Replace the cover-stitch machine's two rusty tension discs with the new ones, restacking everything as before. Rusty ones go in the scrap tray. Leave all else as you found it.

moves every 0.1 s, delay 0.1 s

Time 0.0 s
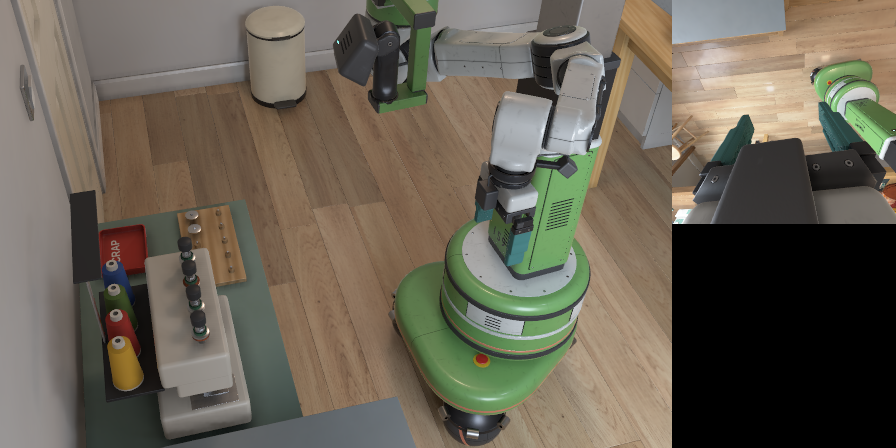C544 R562736485500600500468500595094e596697558

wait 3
Re502498500
hold
Re503495500
Re503494501
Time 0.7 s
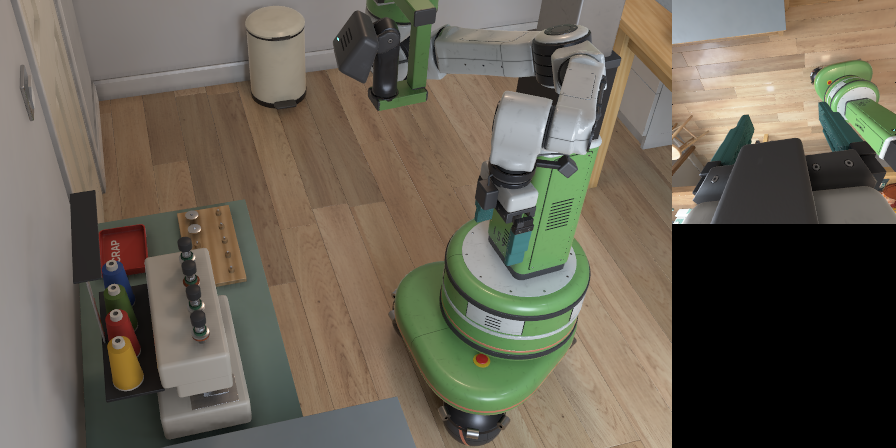C544 R562736485500600500468500595094e597696557

R500500500e504492501
Re504493500
Re504491500
Re504491500
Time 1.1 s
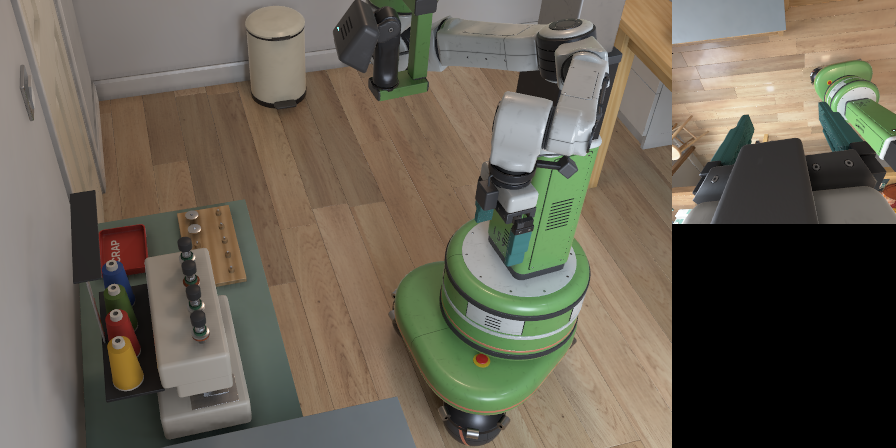C544 R562736485500600500468500595094e598693557

Re504490500
Re504490500
Re504490500
Re504490500
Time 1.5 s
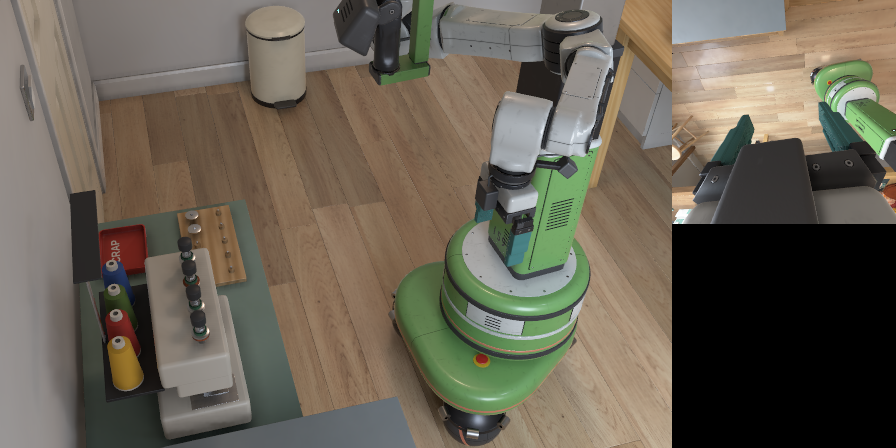C544 R562736484500600500468500595094e600689557

Re504490500
Re503489500
Re503490500
Re503490500
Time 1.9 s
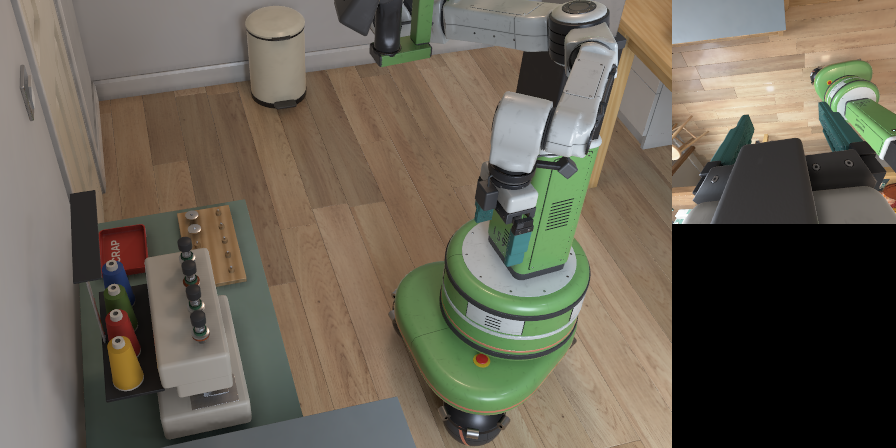C544 R562736484500600500468500595094e601684557

Re503489500
Re502489500
Re502491500
Re502492500
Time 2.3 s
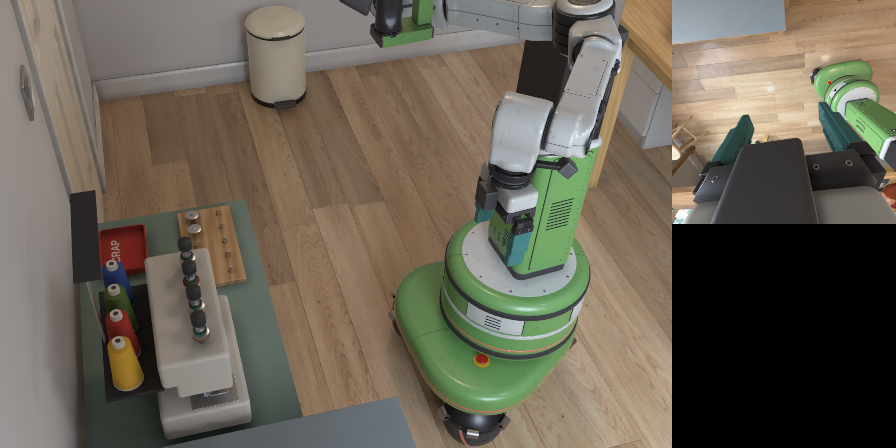C544 R562736485500600500468500595094e602680557

Re501493499
R500499501e501494500
Re501494500
hold
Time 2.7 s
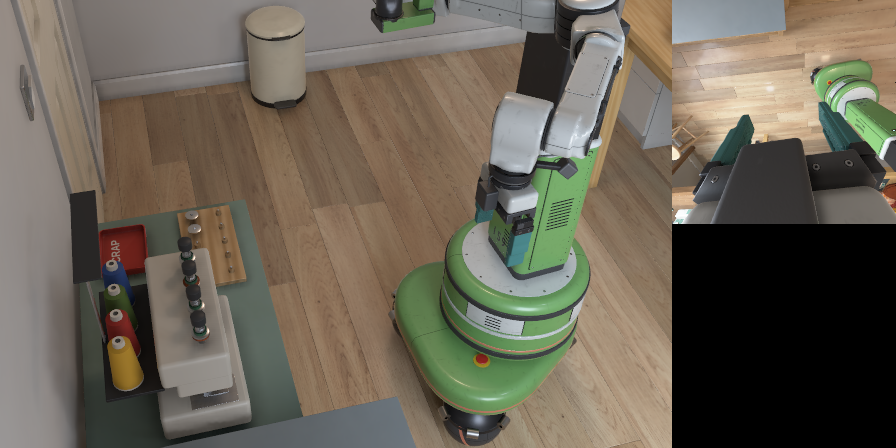C544 R562736485500600500468500595094e603677557

Re500496500
Re500498500
hold
hold
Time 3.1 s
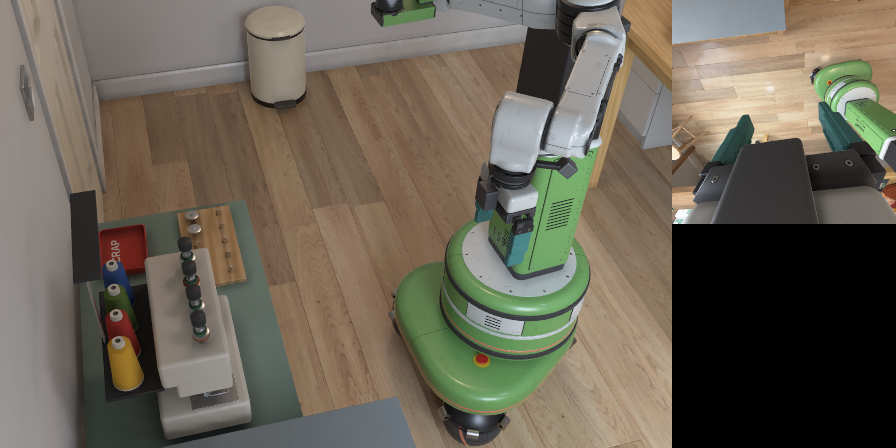C544 R562736485500600500468500595094e603675557

hold
B502499500
B506496500
B513492500
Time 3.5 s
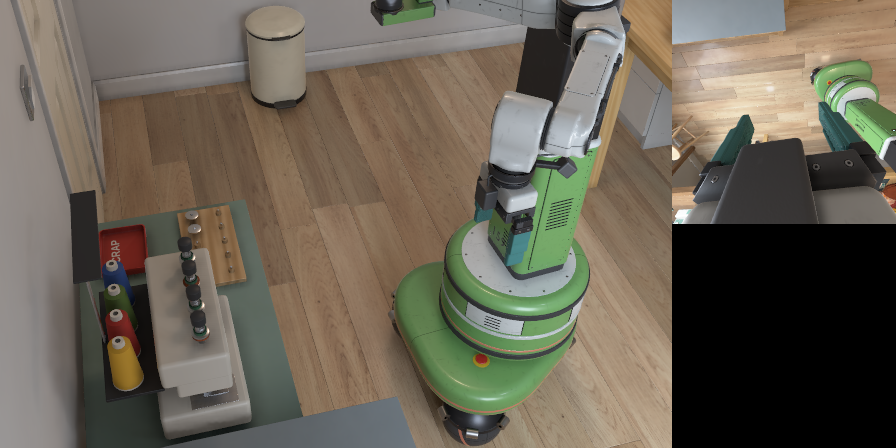C544 R562736485500600500468500595094e602675557

B520488500
B526484500
B531481500
B535479500
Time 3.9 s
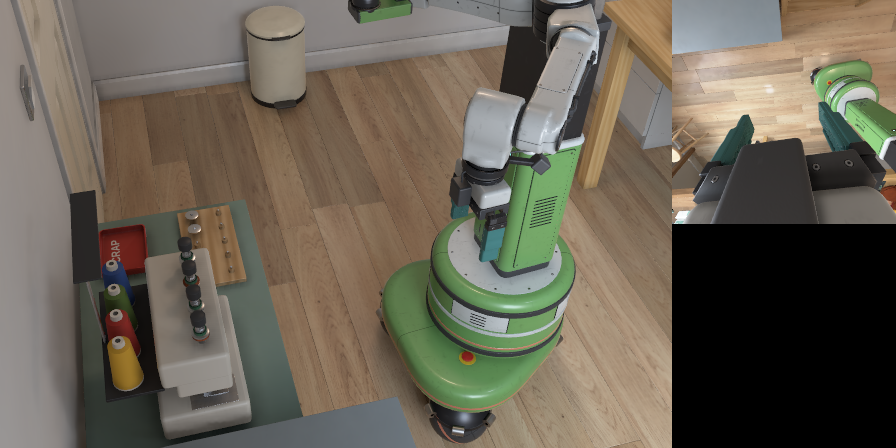C544 R551736487500600500468500595094e593675559

B539477500
B541475500
B542474499
B542474499
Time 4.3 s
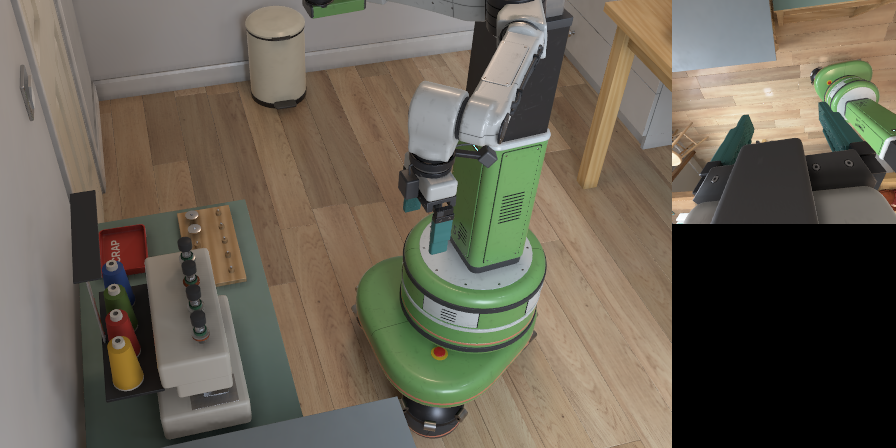C544 R531736492500600500468500595094e574675563

B541475500
B539476500
B536478500
B532481500
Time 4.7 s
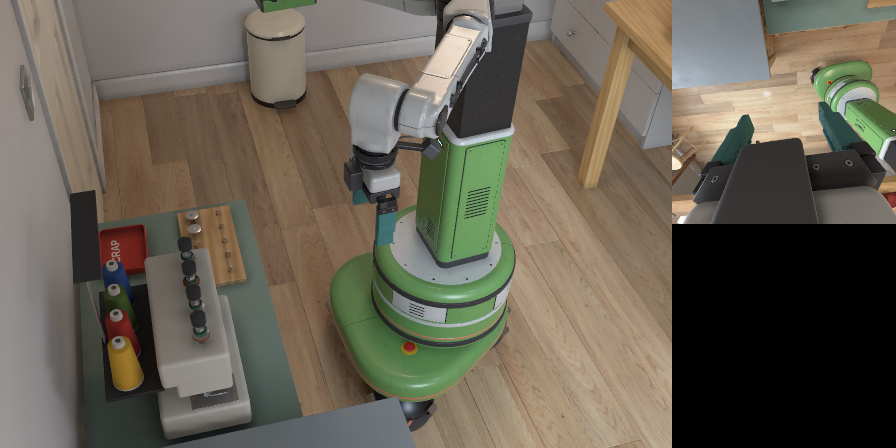C544 R510736497500600500468500595094e553675568

B527484500
B520488500
B514492500
B507496500
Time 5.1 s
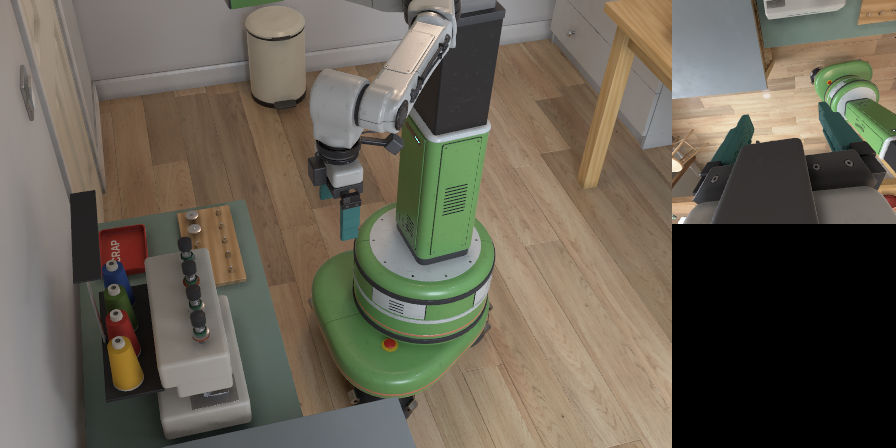C544 R498736499500600500468500595094e539675571

hold
hold
hold
hold
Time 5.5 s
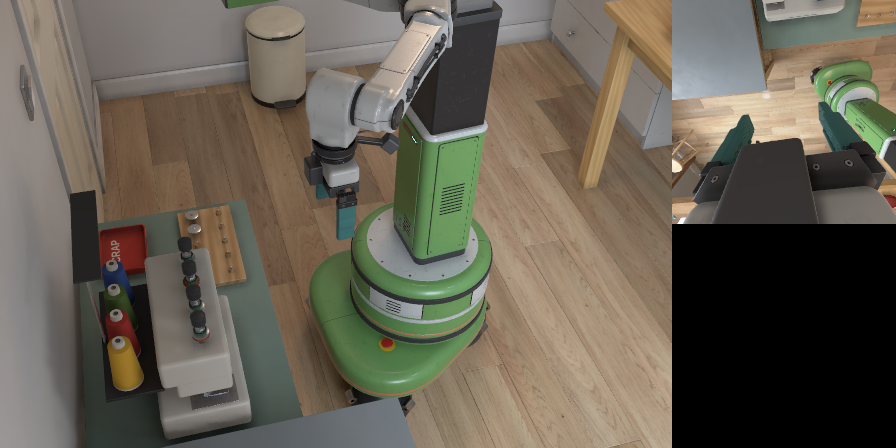C544 R497736499500600500468500595094e537675571

hold
hold
Re501508500
Re502520500
Re501529498
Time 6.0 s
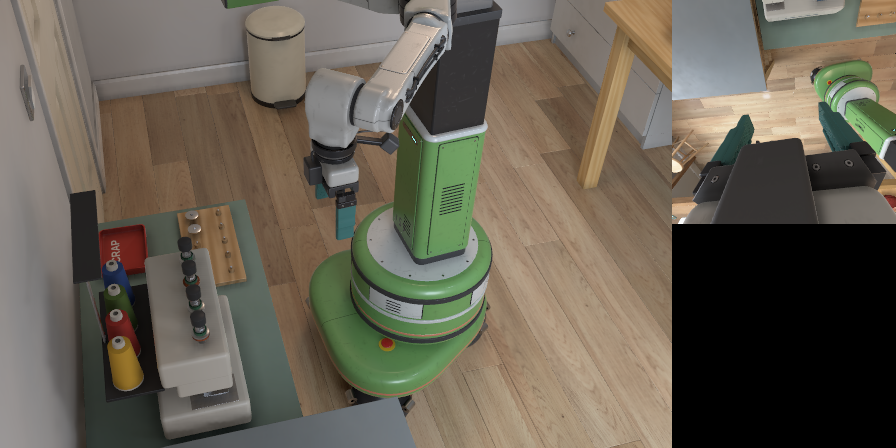C544 R497736499500600500468500595094e537676571

Re500529498
hold
hold
hold
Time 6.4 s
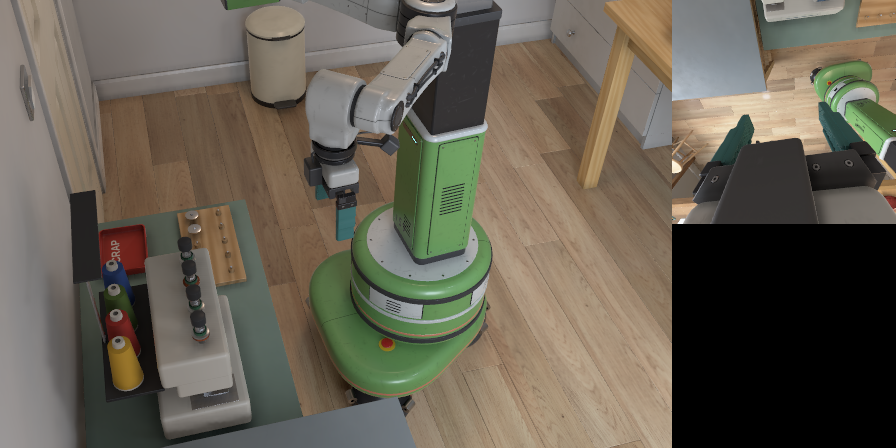C544 R497736499500600500468500595094e538687571

hold
R497502499500502500460
R492504498500505500460
R484507496500509500460
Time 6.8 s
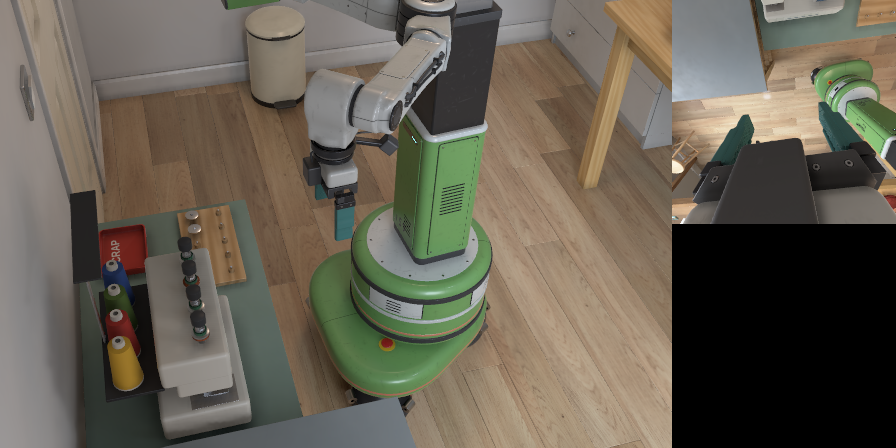C544 R496737499500600500470500595094e537686571

R477510494500512500460
R471513493500516500460
R467515492500518500462
R466516492500519500500e481504481
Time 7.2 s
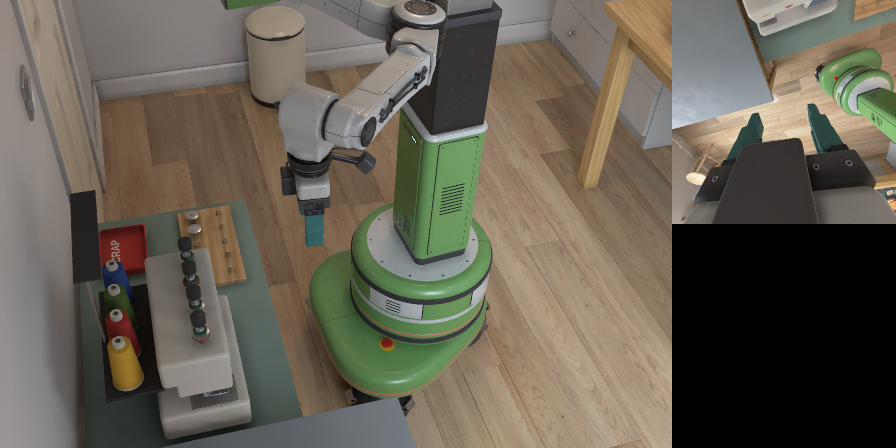C544 R486741497500600500490500599061e533689566

R466516491500519500500
R466515491499519500500
R465515492499519500500
R466516492500518500500
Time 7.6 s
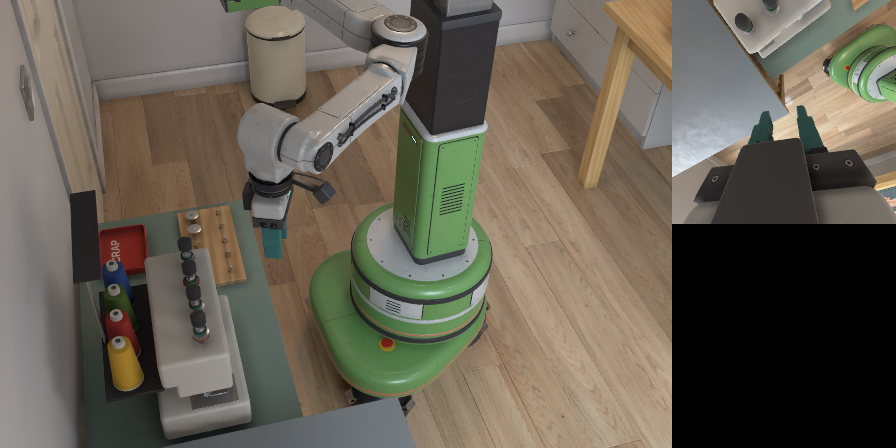C544 R471748493500600500518500598036e524692558

R466516491500518500500
R466516491500519500500e474506484
R467516492500519500500e474504485
R467516492500518500500e473506486
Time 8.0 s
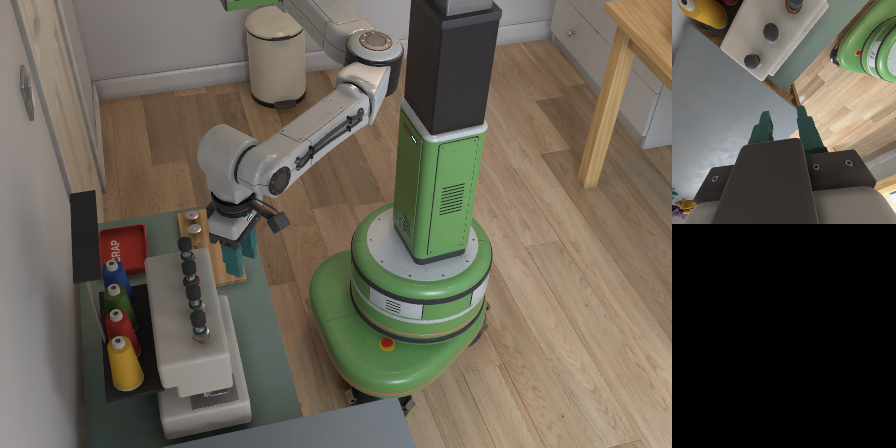C544 R456755489501600500544499590036e513695551

R468515492500518501500e475506488
R474511493499516501500e479504490
R482508495499513500500e485504494
R488505497500511500500
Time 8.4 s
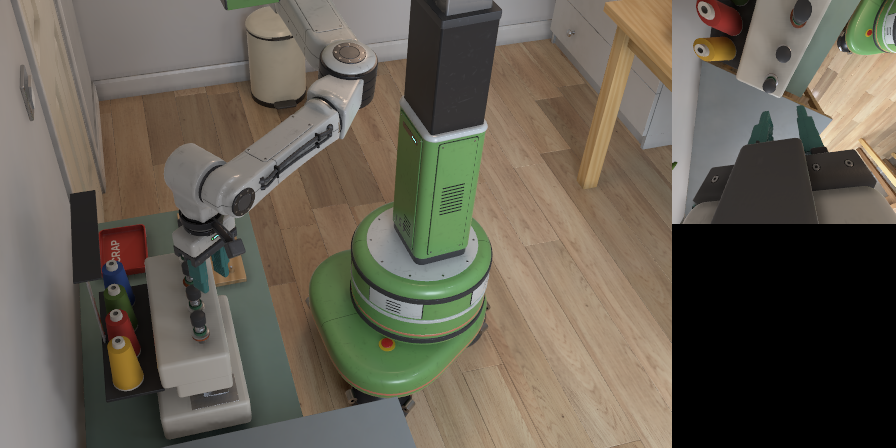C544 R444761486500600500565500576036e503697545

R492504499500510500500
R491510498500510500500
R487516497499509500500
R489520497499508500500
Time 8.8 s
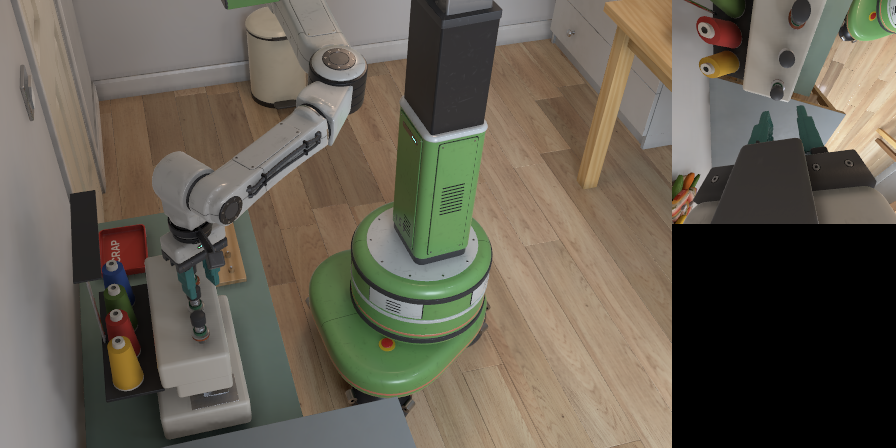C544 R440765485500600500576500565036e498699544

R494520499500508500500
R499517500500507500500
R499511500500505500500
R500505500
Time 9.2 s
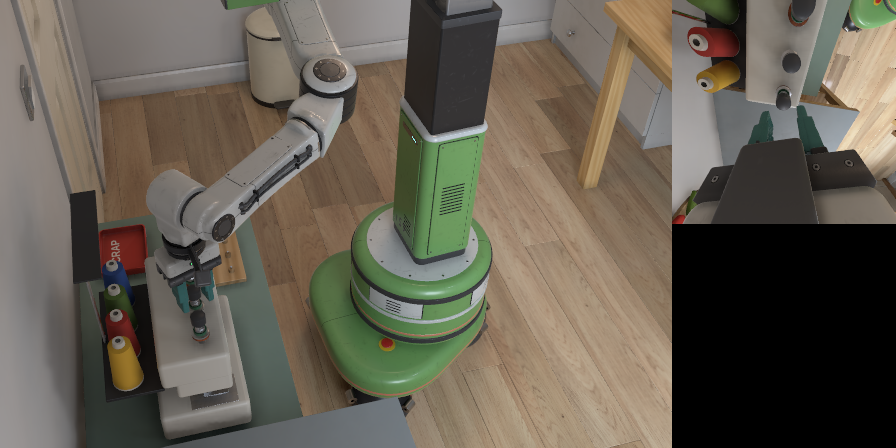C544 R437773485500600500582500557036e495704543

hold
hold
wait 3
R500505501
R499511501
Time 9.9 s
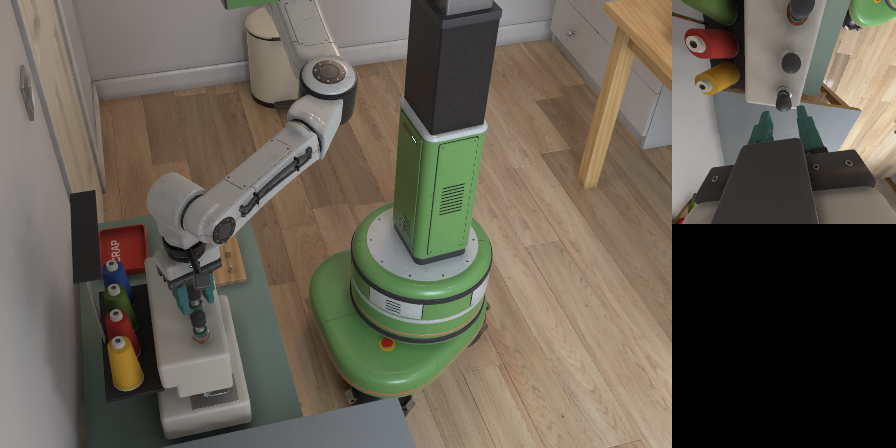C544 R437773485500600500583500556036e494704543

R499520501
R500525500e496510501
R501523500
R501514500
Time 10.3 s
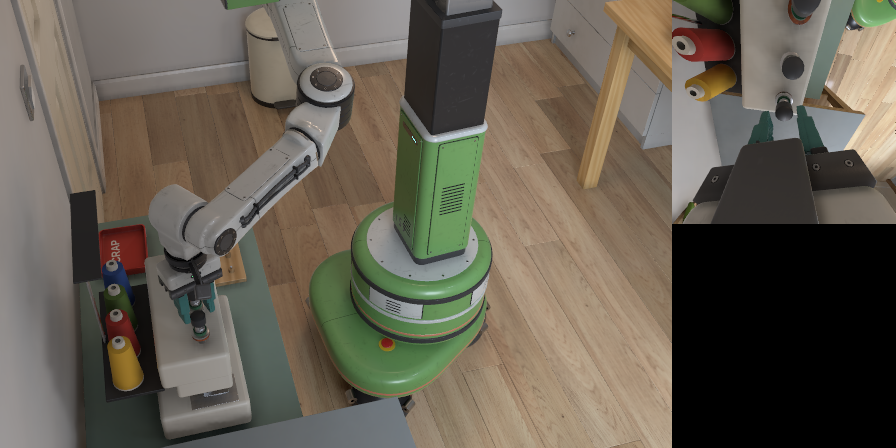C544 R437781485500600500583500556036e493708544

R500507500
hold
hold
hold
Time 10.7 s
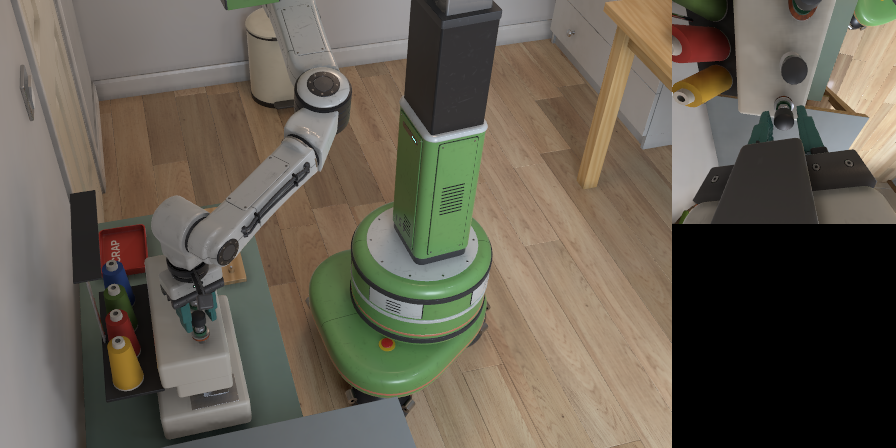C544 R437785485500600500583500556036e492710544

hold
R500499500500500500464
hold
hold
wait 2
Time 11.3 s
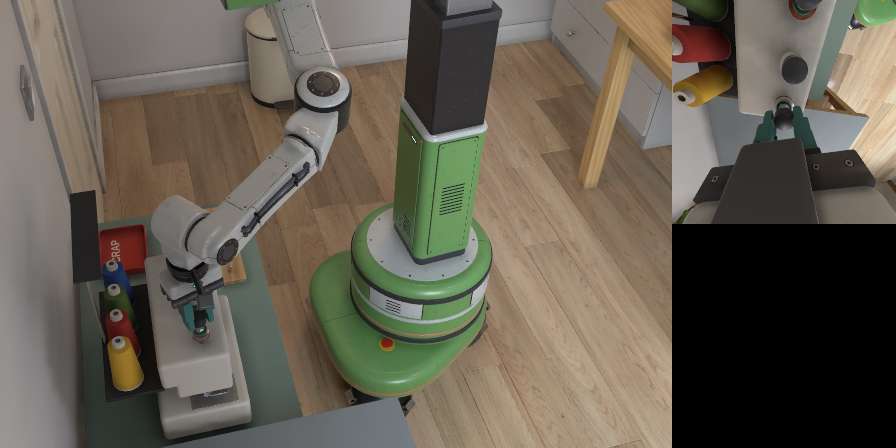C544 R437785485500600500583500556026e492710544

hold
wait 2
R500500501500486500500
R500500501500471500500
R500499501500459500500
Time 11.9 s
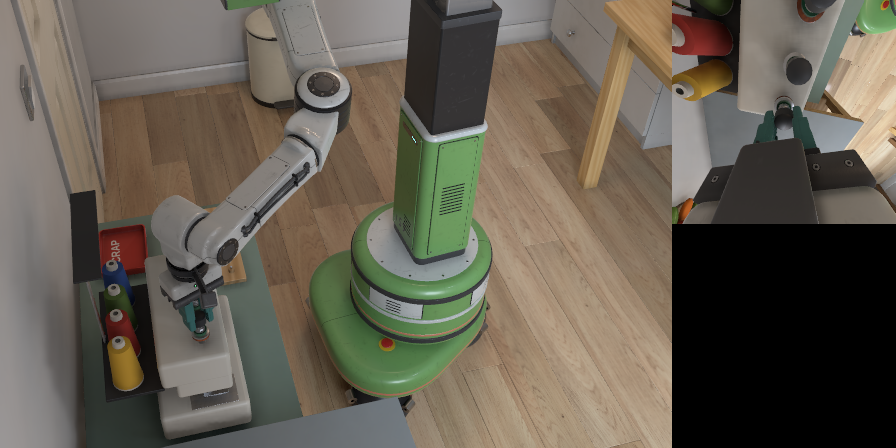C544 R437785485500600500575500566025e492710544

R500499501500451500500e501501501
R500499501500448500500
R500499500500447500500
R500499500500447500500e500502501
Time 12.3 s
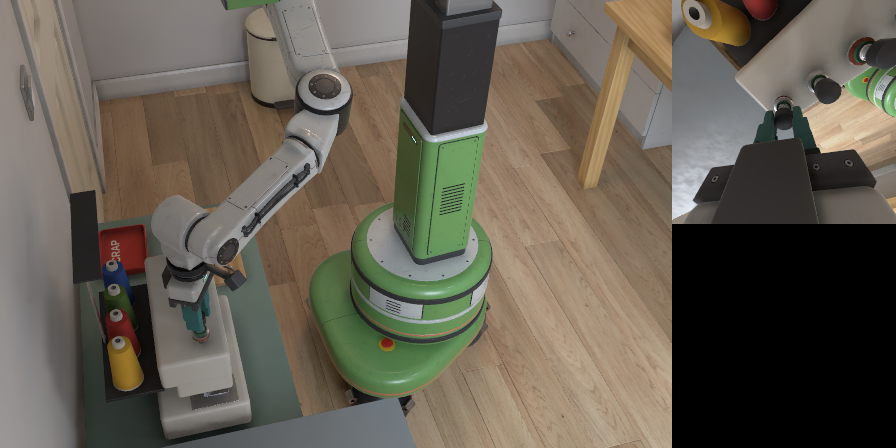C544 R437785485500600500514500599025e492712544

R500499500500447500500
R500499500500447500500
R500499500500447500500e500503501
R499498500500447500500
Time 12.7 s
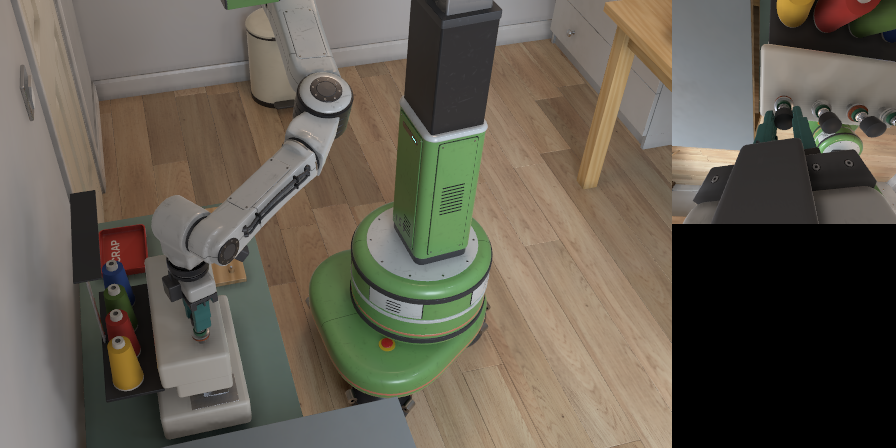C544 R437785485500600500440500580025e492713545

R500498500500447500500
R500498500499447500500e501503501
R500498500500447500500
R500498500500447500500
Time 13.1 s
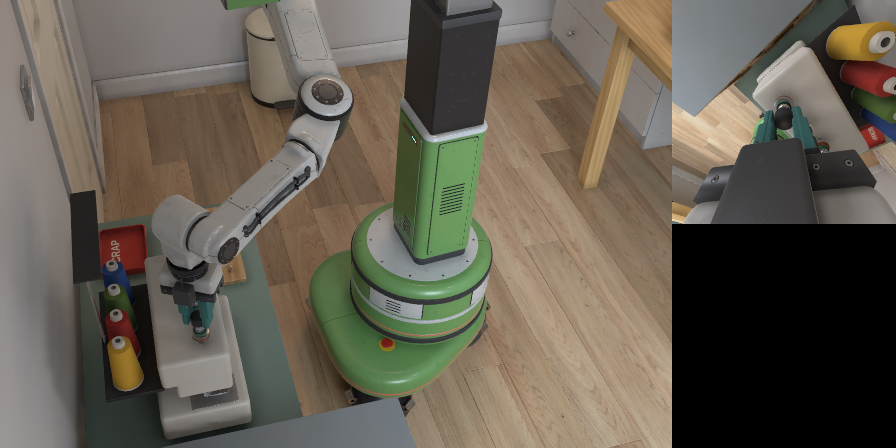C544 R437785485500600500401500515025e492715545

R500498500500447500500e500502501
R500498500500447500500
R500498499500447500500
R500497499500447500500
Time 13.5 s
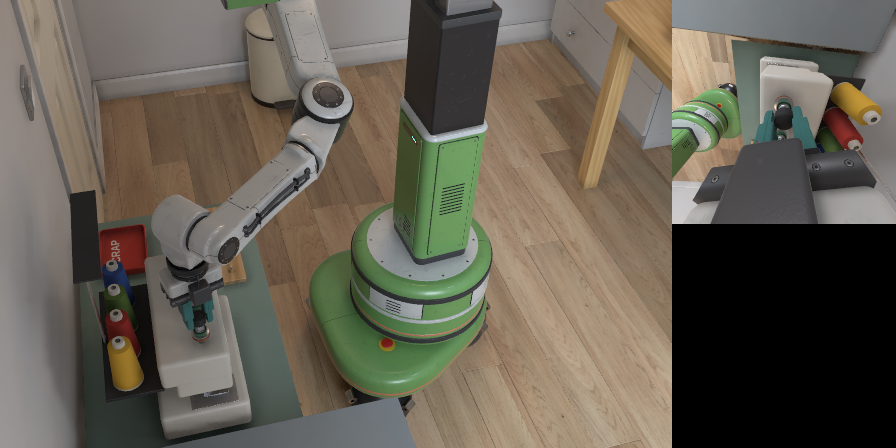C544 R437785485500600500419500441025e492717546

R500497500500447500500e499503501
R500497500500447500500
R500497500500447500500
R501497500500447500500e499503500
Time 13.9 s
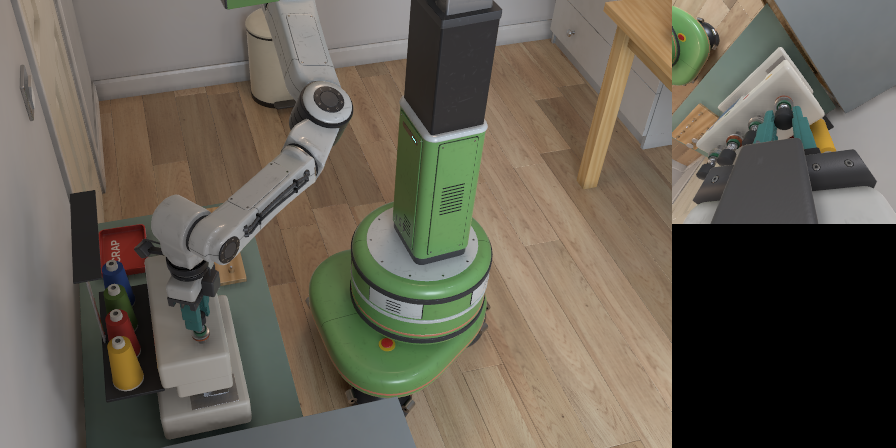C544 R437785485500600500484500401025e491719547

R501497500500448500500
R501497500500455500500
R501497500500464500500
R501497500500479500500
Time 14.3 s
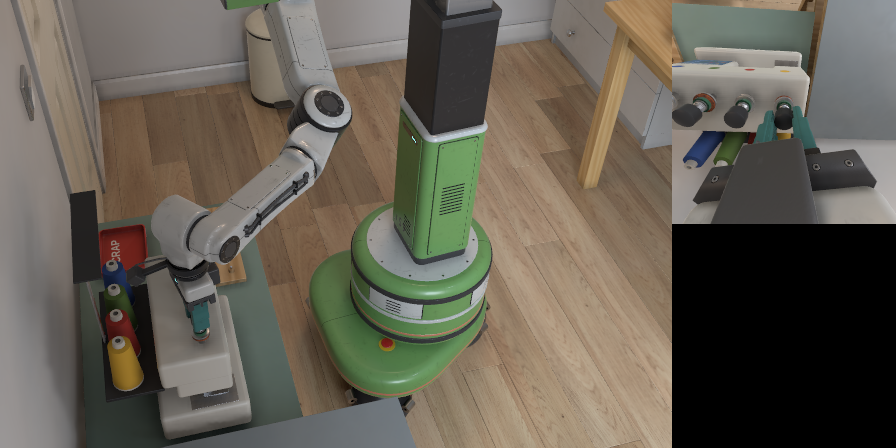C544 R437785485500600500551500414025e491722548

R501497500500492500500
hold
hold
R501497500500501500510
R501497500500501500509
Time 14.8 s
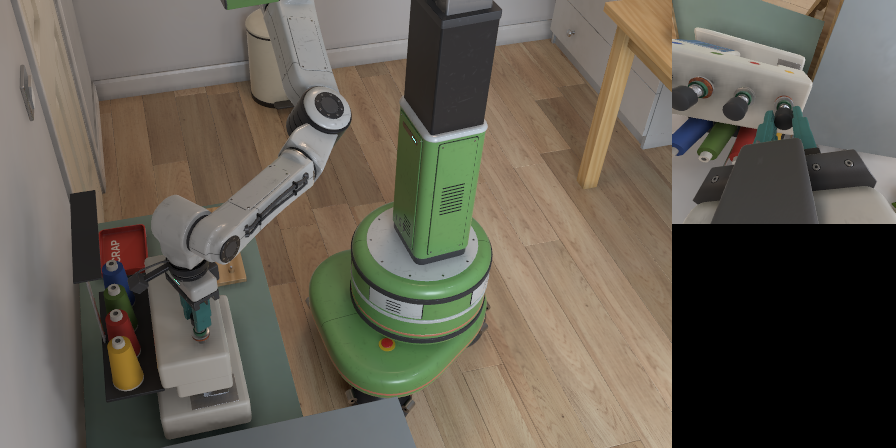C544 R437785485500600500562500421025e490723548

hold
hold
hold
hold
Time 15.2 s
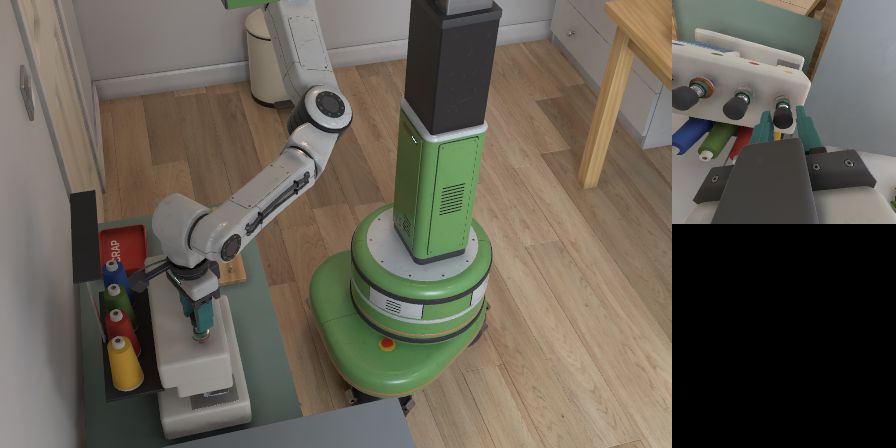C544 R437784485500600500562500421034e491722548

hold
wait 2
R500500501500514500500e501495498
R500500501500530500500
R500499500500543500500
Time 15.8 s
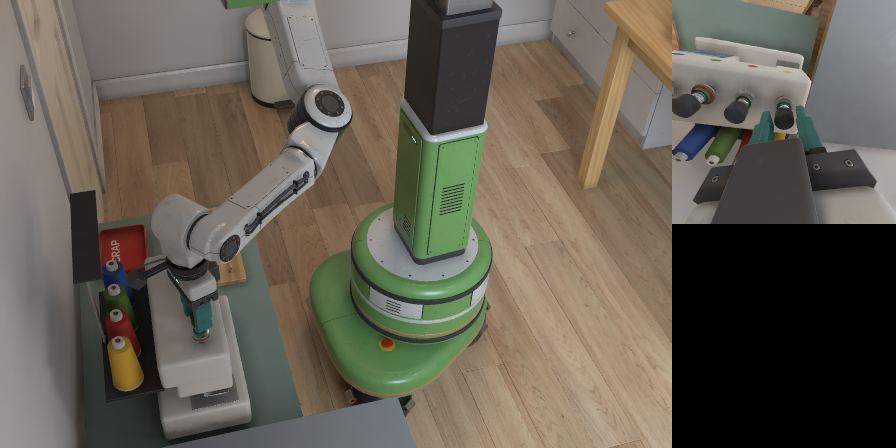C544 R437784485500600500550500413034e491722548

R499500500500550500500
R499499500500554500500e501493497
R500500500500555500500
R501500500500554500500
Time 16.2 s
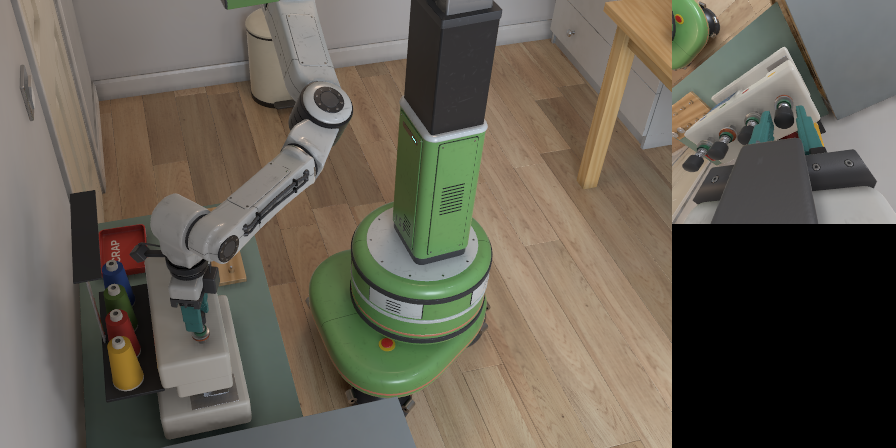C544 R437784485500600500478500402034e491719547

R500500501500554500500e501493497
R500499500500555500500
R500499500500555500500
R500500501500555500500e501494498
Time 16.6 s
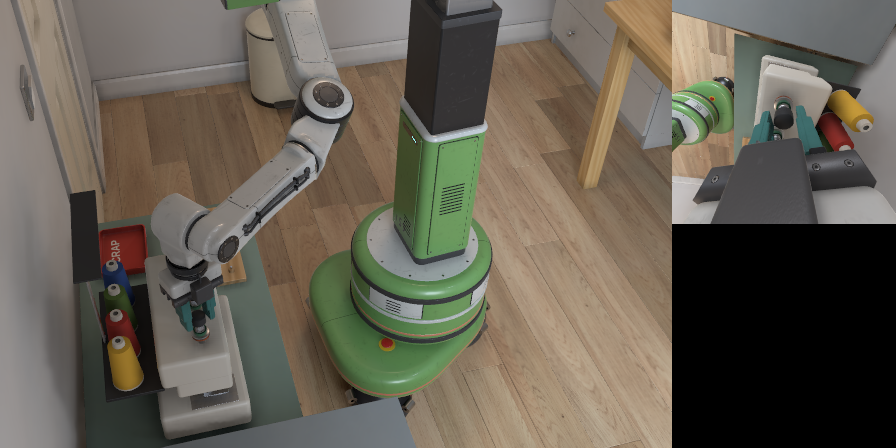C544 R437784485500600500415500448034e492717546

R500500500500555500500
R501500500500554500500
R500500500500554499500
R500500500500555499500e500495499
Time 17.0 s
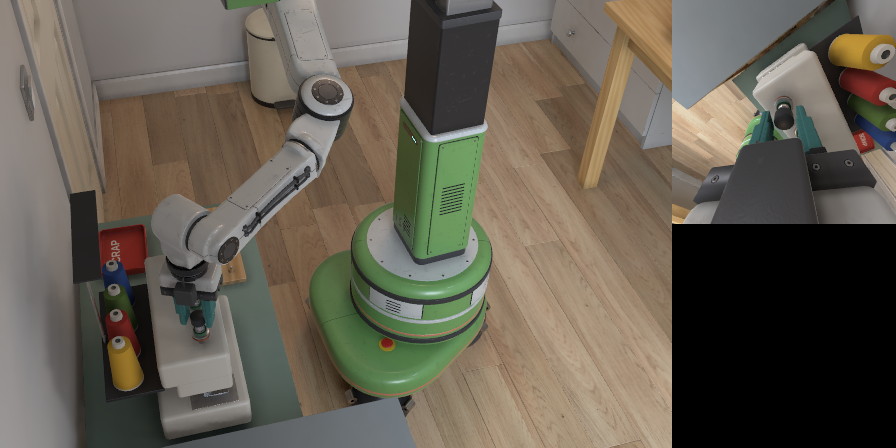C544 R437785485500600500403500525034e492715545

R500500500500555500500
R500500501500554500500e501494498
R500499500500554500500
R500499500500555500500
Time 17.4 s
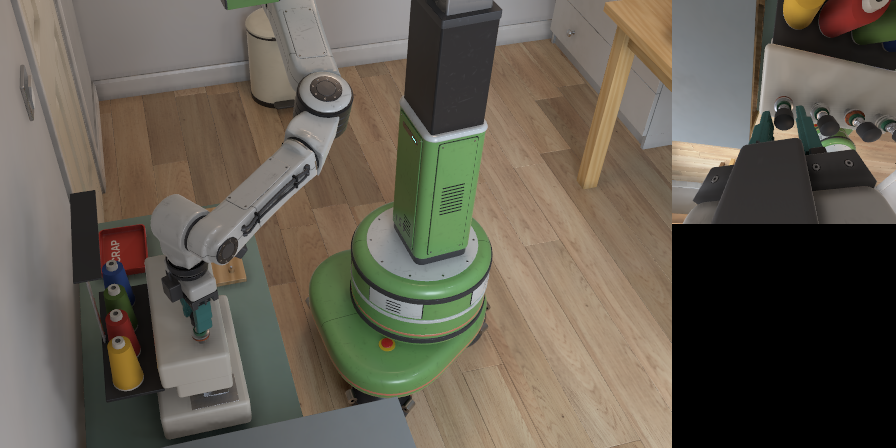C544 R437785485500600500450500587034e492713545

R500500501500555500500e500495498
R500500501500555500500
R500500500500555500500
R500500500500554500500
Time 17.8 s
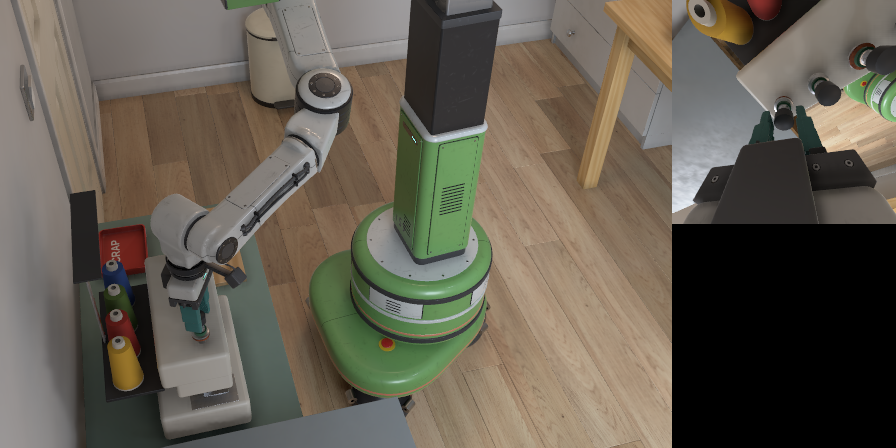C544 R437785485500600500529500596034e492711544

R500500500500554500500e500496499
R500500500500555500500
R500499500500555500500
R499500501500555500500e500497499
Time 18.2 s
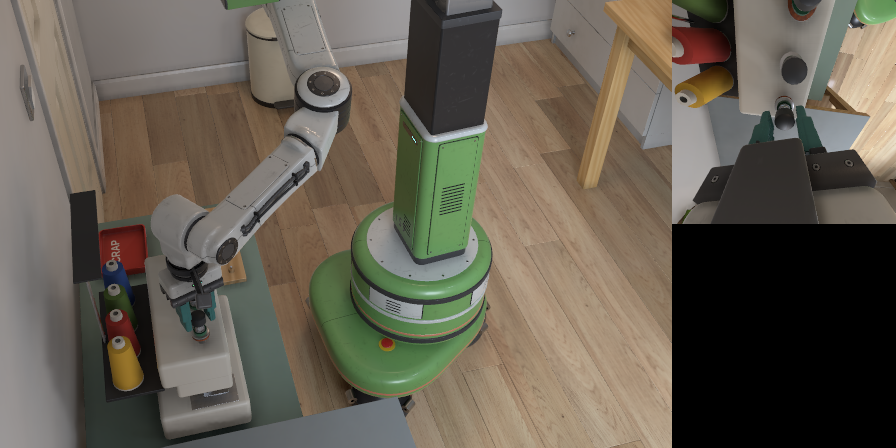C544 R437785485500600500589500546034e492710544

R499500500500553500500
R500500500500547500500
R500499500500537500500
R500499501500522500500
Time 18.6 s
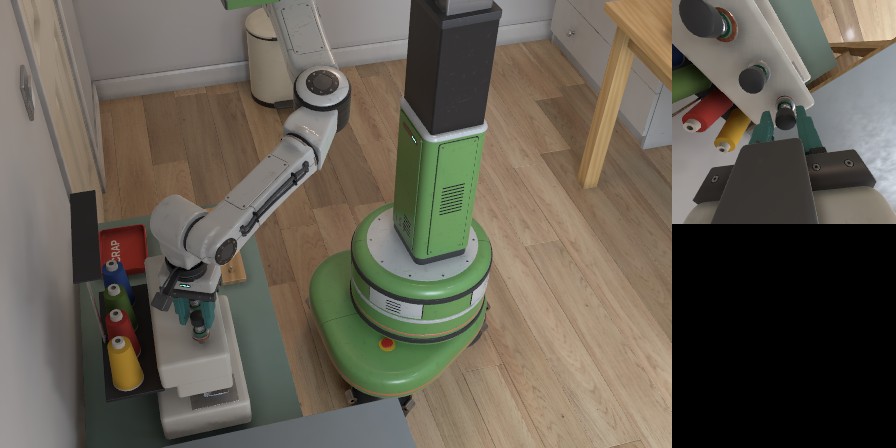C544 R437785485500600500597500476034e492709544

R500500500
hold
hold
R500499501500500500466
hold
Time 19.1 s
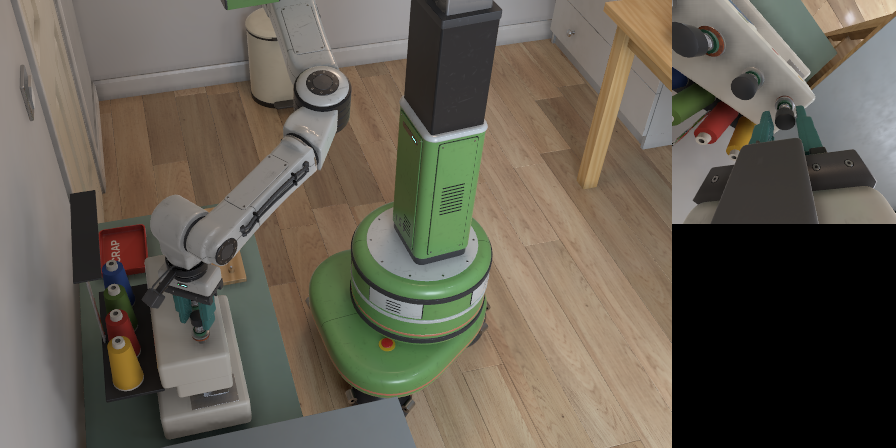C544 R437785485500600500593500463034e492709544

hold
R500500500
hold
hold
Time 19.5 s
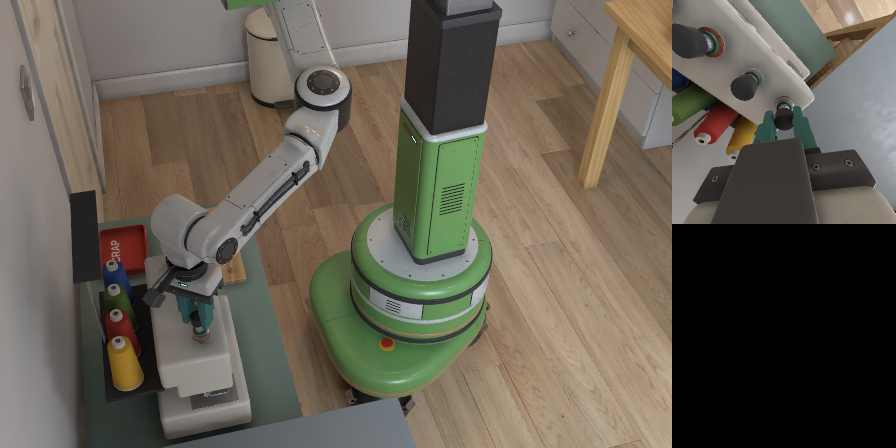C544 R437785485500600500593500463026e492709544

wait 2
R499500500500485500500e499497499
R499500500500470500500
R498500500500457500500
R498499500500449500500
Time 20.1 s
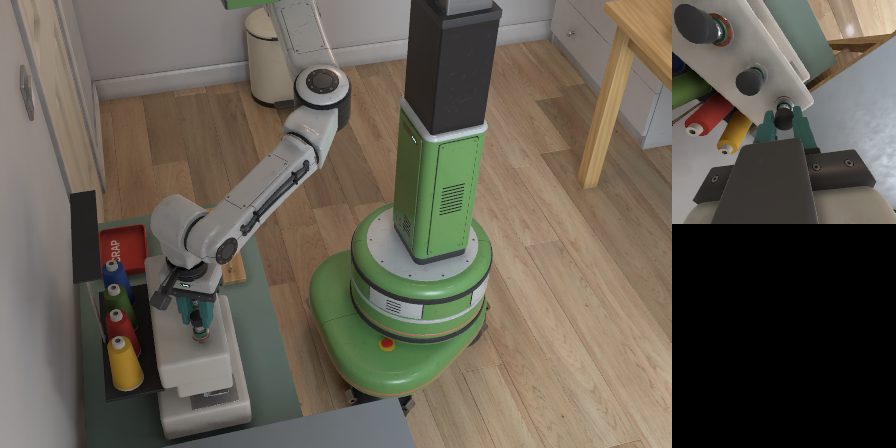C544 R437785485500600500599500483026e492709544

R498499500500446500500e498502500
R498499500500445500500
R498499500500445500500e499501500
R498499500499445500500
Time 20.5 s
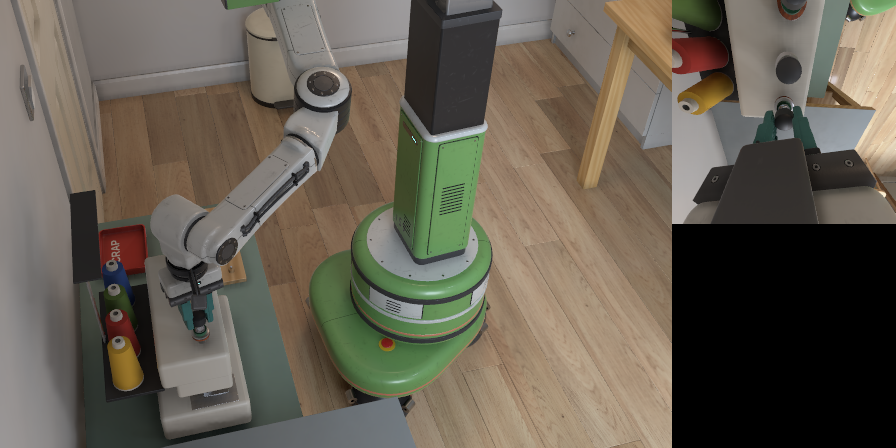C544 R437785485500600500583500556026e492710544

R498499500499445500500
R498499500500444500500e499502501
R498499499500444500500
R498498499499445500500
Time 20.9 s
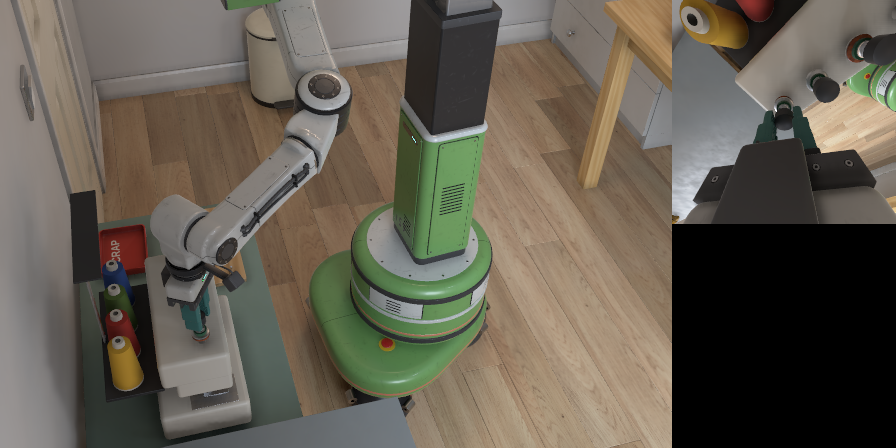C544 R437785485501600500517500599026e492711544

R498498499499445500500e500502501
R498498499499445500500
R498498499499445500500
R498498499499444500500e500502501
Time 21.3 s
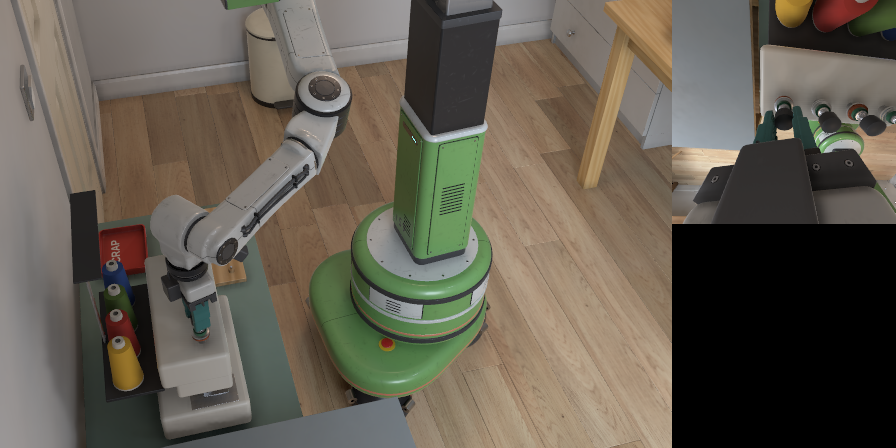C544 R437785485500600501441500581026e492713545

R499498499499444500500
R499498499499445500500
R499498499499445500500e500501500
R499498499499445499500
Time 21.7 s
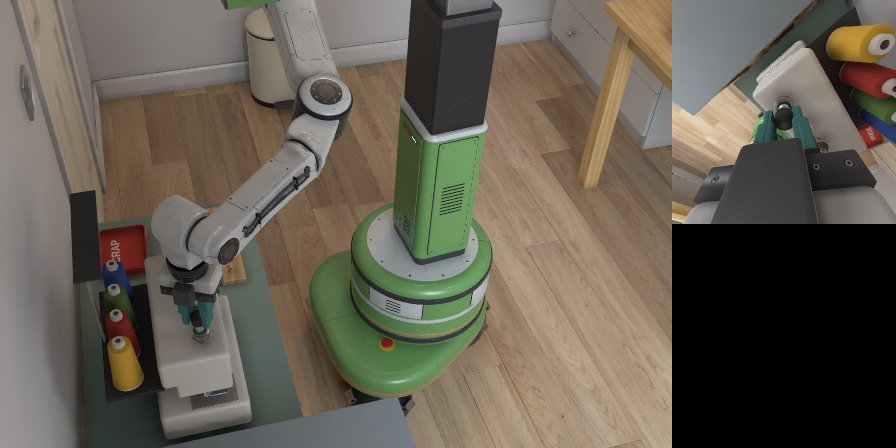C544 R437785485500600501401500514026e492715545

R499497499499445499500
R499497499499444499500
R499497500500444500500e499504501
R499497500500445500500
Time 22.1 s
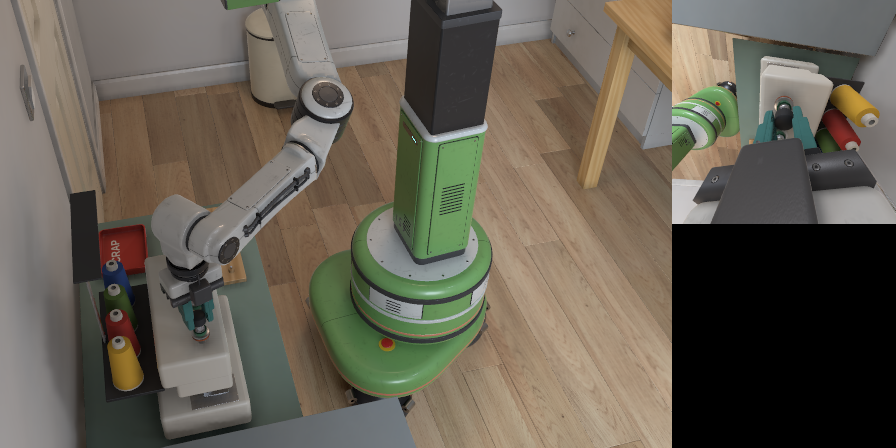C544 R437785485500600500421500438026e492717546

R499497500500445500500
R499497500500445500500e498504501
R499497500500444500500
R499497500500446500500
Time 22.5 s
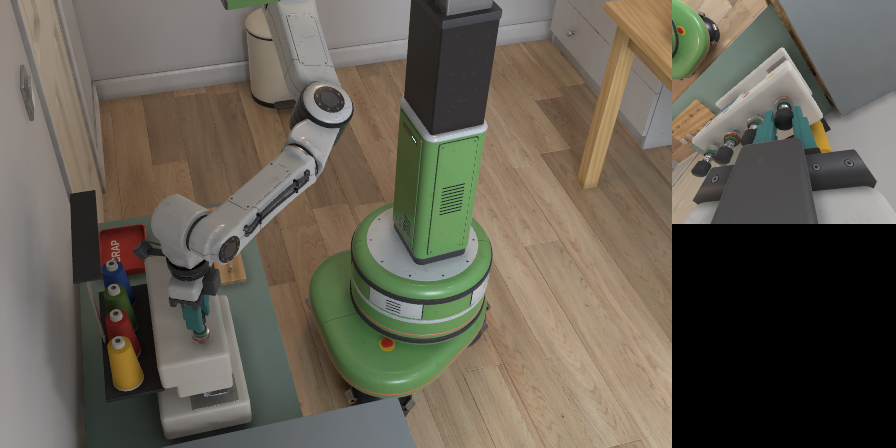C544 R437785485500600500490500401026e491719547

R499497500500452500500e499503501
R499496500500462500500
R499496500500478500500
R499496500500492500500
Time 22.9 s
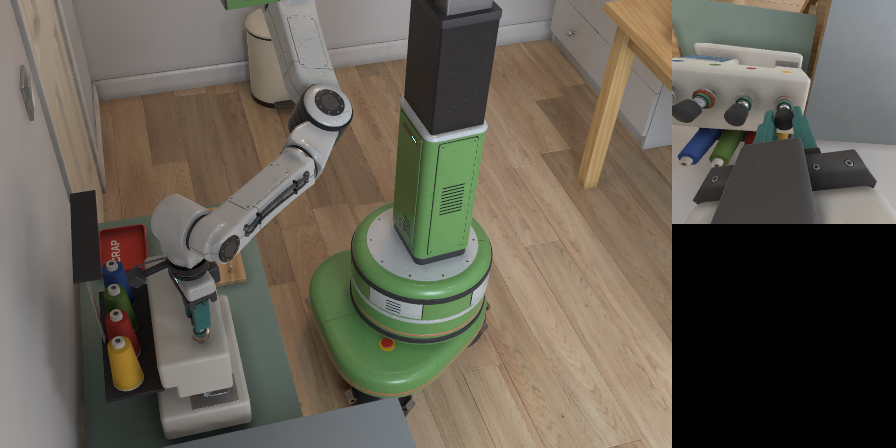C544 R437785485500600500555500417026e491721547

hold
hold
R499496500500500500510
R499496500500500500508
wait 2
